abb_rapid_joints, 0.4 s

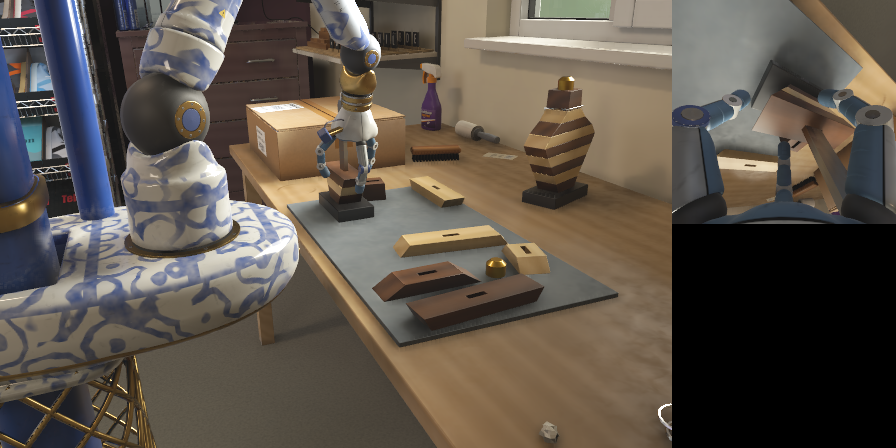R joints -32 30 0 111 21 35 -75, 419 285 99, -3 23 -97, 1 97 23, 86, tips 0 -50 146, 44 25 146, -44 26 146. Torso joints 492. Base. Camera 28 -791 431, 29 89 -36, 94 -33 -4
MoveAbsJ [-32.0,30.1,-0.1,111.4,21.4,34.6,-75.1], vmax, fine, tool0;
g_MoveTo 85.7;
Set_thumb [0.0,-50.5,146.2];
Set_index [44.3,25.3,146.0];
Set_middle [-44.2,25.7,146.1];
Set_torso [491.7];
Set_base [0.0,0.0,0.0];

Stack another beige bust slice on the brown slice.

MoveAbsJ [-28.6,33.2,0.5,99.0,14.9,46.2,-83.6], vmax, fine, tool0;
g_MoveTo 86.2;
Set_thumb [0.0,-49.8,146.1];
Set_index [44.3,25.3,147.0];
Set_middle [-44.5,26.0,146.1];
Set_base [0.0,-0.2,0.0];
